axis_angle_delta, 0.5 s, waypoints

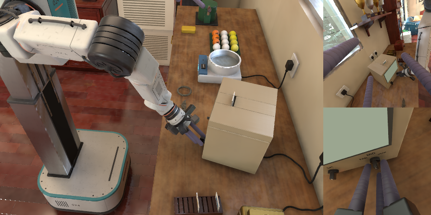R 651 -220 38, 69 -16 -70, 13 -93 34, 28. L 588 57 495, 52 -85 -7, -85 -51 -12, 116. Camera 566 -869 867, -7 70 -71, 99 10 0

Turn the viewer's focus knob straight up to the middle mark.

right position: -2.2 0.5 2.2; rotation: -0.98 0.10 -0.14 0.1
left position: 0.0 0.0 0.0; rotation: 0.47 -0.87 0.16 0.1
